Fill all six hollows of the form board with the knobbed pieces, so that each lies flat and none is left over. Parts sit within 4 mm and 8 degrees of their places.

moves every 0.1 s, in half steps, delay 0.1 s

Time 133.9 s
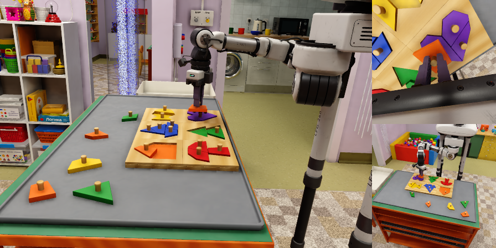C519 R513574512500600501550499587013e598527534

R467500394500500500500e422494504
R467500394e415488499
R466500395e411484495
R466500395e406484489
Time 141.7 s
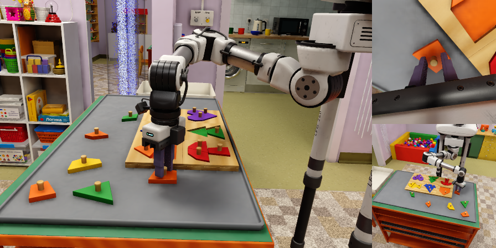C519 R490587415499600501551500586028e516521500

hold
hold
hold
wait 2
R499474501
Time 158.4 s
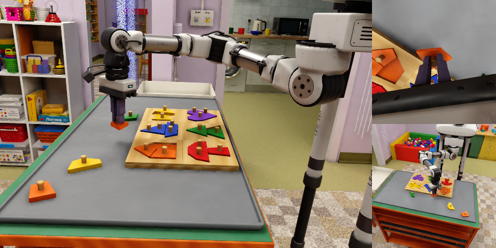C519 R455574466499600501431499573012e531524515

R543498482499570499500
R543500482499570499500
R543502482499570499500
R545502481500570500500
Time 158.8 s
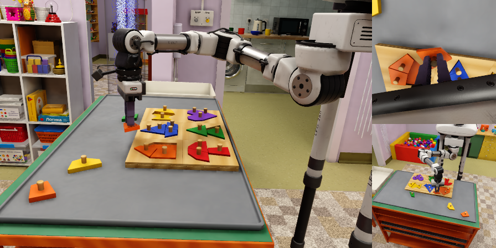C519 R464574462499600500475499597012e535521518

R546502479500570500500
R548502478500570500500
R549506479500570500500e518488508
R549512479499568499500e518490508
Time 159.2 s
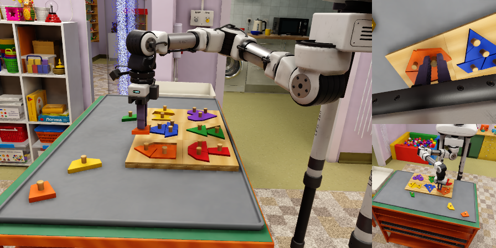C519 R474575457499600501525499597012e539518520

R545518481499566499500e514494506
R532524487500548500500
R516526494500526500500
R504518499499510499500
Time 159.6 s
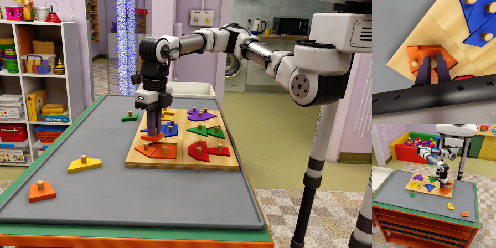C519 R481580454499600501556500583012e541518521

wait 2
R500500500
hold
R499500499500496500500
R499500499500492500500
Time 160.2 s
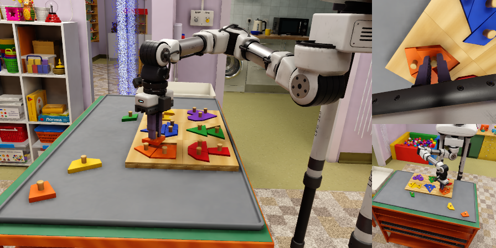C519 R481581454500600500557500582012e541518521

R499502499500492500500
R500502500
R500504500
R500506500
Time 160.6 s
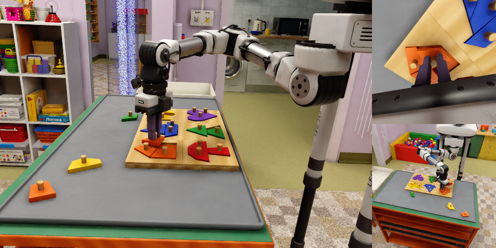C519 R481581454500600500554500584012e541519521

R500510500
R501512499
R501512499
R499510499
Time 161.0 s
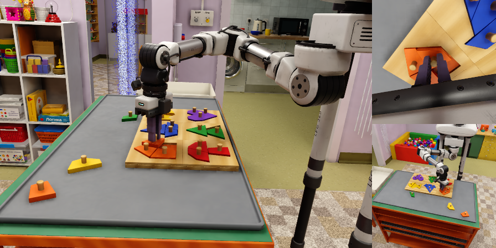C519 R481583454500600500554500584012e541520522

R497508500
R496508501
R497506500
hold
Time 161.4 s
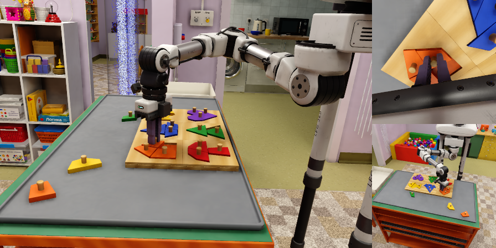C519 R480585454500600500554500584013e540520521

R500502500
hold
R500502500500500500515
hold
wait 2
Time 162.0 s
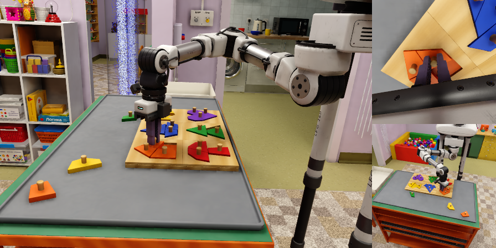C519 R480585454500600501554499584022e540520521

hold
hold
R500496500
R497474497500498500500
R491454490
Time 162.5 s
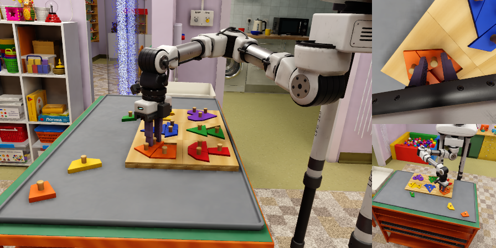C519 R480585454500600501554500584027e540520521

R472450466500496500500
R453460443500494500500
R439476423500492500500
R434488417500492500500
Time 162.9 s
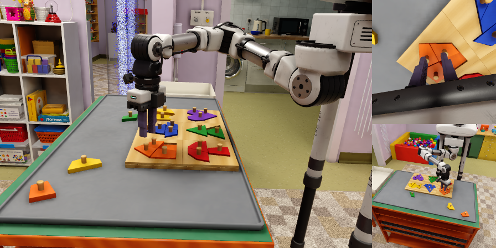C519 R475576448500600500551500586027e534516516

R433494415500492500500
R431498417501492501500
R431500417501492501500
R433502415499492501500
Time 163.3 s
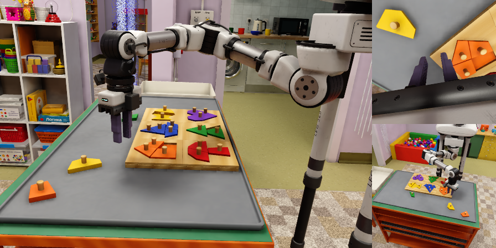C519 R459574428500600501545499589027e514516495

R433504415499492501500
R431506417500492503500
R430508415500492503500
R431510417500492500500
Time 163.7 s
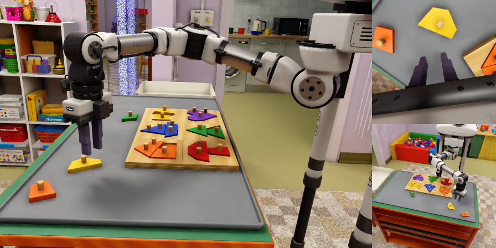C519 R444574410500600500540500592027e503519475

R438514424500492500500
R443516433500494503500
R458516452500496503500
R474514472
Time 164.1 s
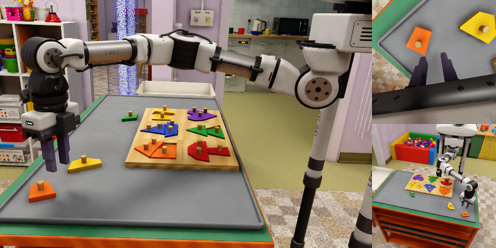C519 R432577395500600500536500593027e497523455

R488508490
hold
hold
R500500500
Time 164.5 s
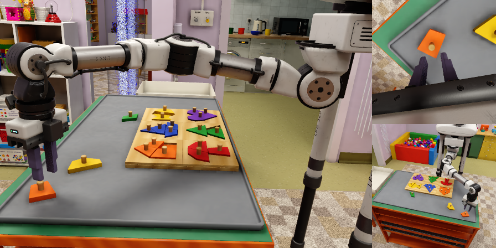C519 R430579392500600500535500594027e497524453

R497502500
R484516504
R473532509
R477540508
R489538502
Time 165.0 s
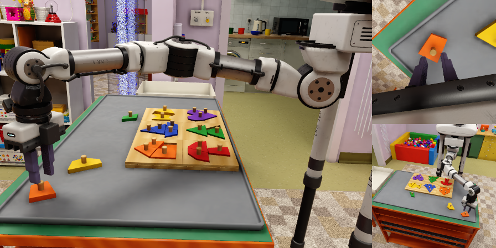C519 R426583394500600500535500594027e496527450

R497522500
hold
hold
R500500500500500500472
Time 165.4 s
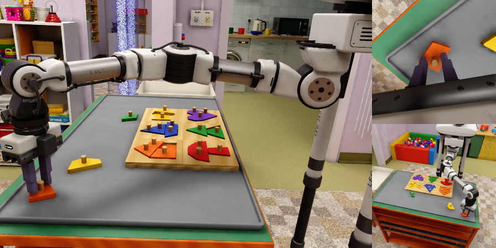C519 R426587394500600500535500594027e496528450

hold
hold
hold
hold
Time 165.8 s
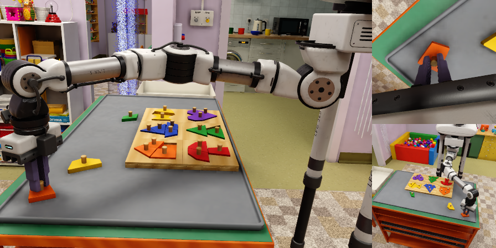C519 R426587394500600500535500594013e496528450

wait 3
R503474503500502500500
R509448510500506500500
R530438530500510500500
R553446549500516500500
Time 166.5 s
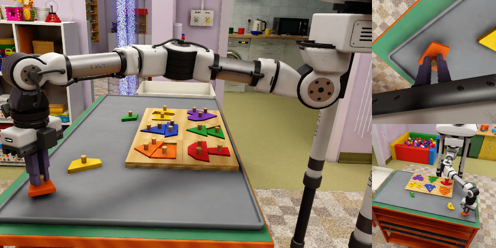C519 R427580395500600500538500593013e497524455

R570462564499520499500
R579476571499522499500
R582488574500524497500e539484611
R583492576500524497500
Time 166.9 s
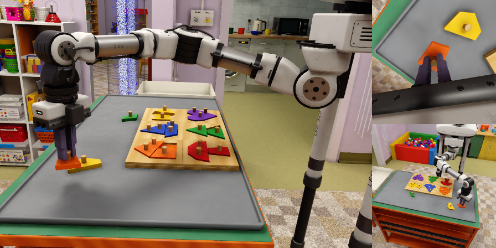C519 R441573408499600500550501586013e504517478

R583496576501524499500
R583496576501524499500
R583498576500524497500
R583500576499524499500
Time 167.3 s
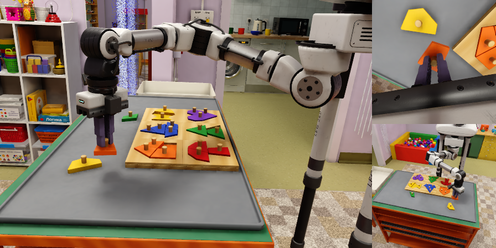C519 R459572424499600501565500576013e516514497

R583502576499524499500
R582504574501524499500
R582506574501524499500e579498571
R582510574499522499500
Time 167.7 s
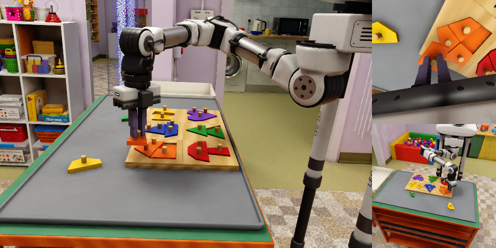C519 R476572439499600501577500564013e532511513

R575520567499520499500
R563528556500516497500
R540534534501510499500
R516532515
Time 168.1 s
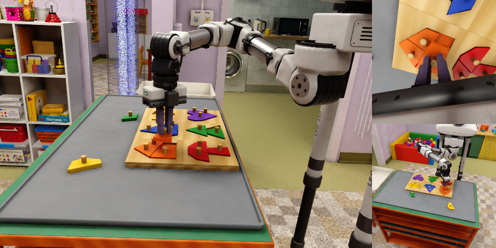C519 R489576451499600501584500554013e545513522

R504520504
hold
R500500500
hold
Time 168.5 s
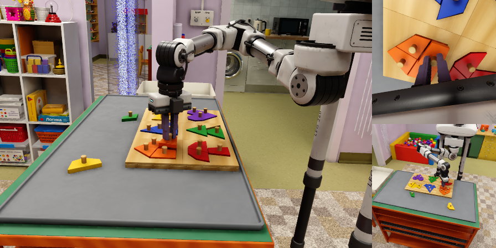C519 R491581453499600501585500553013e547514523

hold
R499500499
R499502499
R499504499
R500506500
R500510500
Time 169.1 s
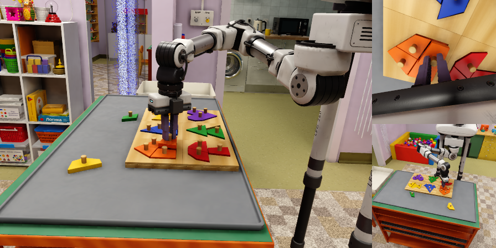C519 R491581453499600501585500553013e546514523

R499512499
R499512499
R500510500
R500510500
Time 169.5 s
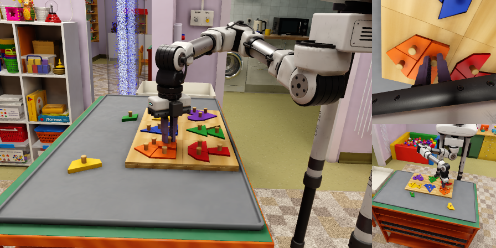C519 R491583453499600501585500553013e546515523

R500508500
R500506500
hold
hold
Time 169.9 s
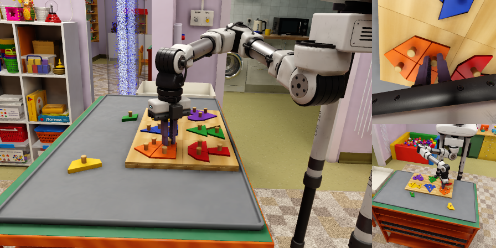C519 R491585453499600501585500553013e546516523

R500502500500500500515
hold
hold
hold
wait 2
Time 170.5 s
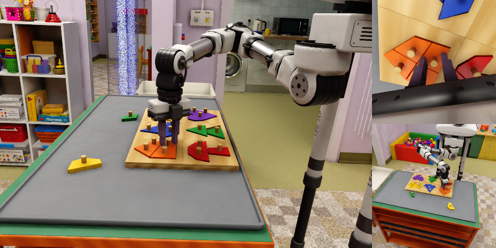C519 R491585453499600501585500553028e546516523

R499486499
R494460497500502500500
R475448485500504500500
R449454468500506500500
